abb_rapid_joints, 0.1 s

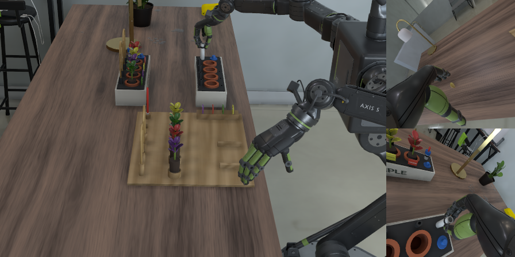R joints 87 77 -95 53 82 -48 21, 477 -714 128, 0 2 -100, 77 -64 -1, 9, tips 15 34 124, 24 59 125, 6 56 125, -10 43 56, -22 42 51. L joints 46 107 -34 128 80 -66 48, 368 421 259, 0 0 -100, -96 -26 0, 96, tips 15 12 123, 21 -106 124, 4 -106 125, -13 -107 122, -28 -104 102. Torso joints 357. Base. Camera 576 1563 1008, -3 -87 -49, -100 1 3
T_ROB_R: MoveAbsJ [87.0,77.2,-95.0,53.5,82.3,-48.4,21.2], vmax, fine, tool0;
T_ROB_R: g_MoveTo 9.0;
T_ROB_R: Set_thumb [14.9,33.5,124.3];
T_ROB_R: Set_index [24.1,59.2,125.3];
T_ROB_R: Set_middle [6.2,55.8,124.9];
T_ROB_R: Set_ring [-10.0,43.0,56.0];
T_ROB_R: Set_little [-21.8,41.6,51.2];
T_ROB_L: MoveAbsJ [46.0,106.7,-34.2,127.9,80.5,-66.2,47.8], vmax, fine, tool0;
T_ROB_L: g_MoveTo 96.0;
T_ROB_L: Set_thumb [15.1,12.0,123.1];
T_ROB_L: Set_index [21.1,-105.7,124.2];
T_ROB_L: Set_middle [4.0,-106.2,125.3];
T_ROB_L: Set_ring [-12.5,-106.9,121.5];
T_ROB_L: Set_little [-28.1,-104.4,102.2];
Set_torso [356.6];
Set_base [0.0,0.0,0.0];

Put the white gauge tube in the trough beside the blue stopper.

T_ROB_R: MoveAbsJ [86.2,77.2,-95.1,53.6,82.4,-47.6,21.7], vmax, fine, tool0;
T_ROB_R: g_MoveTo 0.0;
T_ROB_R: Set_thumb [17.0,44.5,121.3];
T_ROB_R: Set_index [22.5,51.6,122.7];
T_ROB_R: Set_middle [5.9,52.7,123.8];
T_ROB_R: Set_ring [-10.2,43.3,55.8];
T_ROB_R: Set_little [-21.3,41.2,51.7];
Set_base [-0.1,-0.1,0.0];
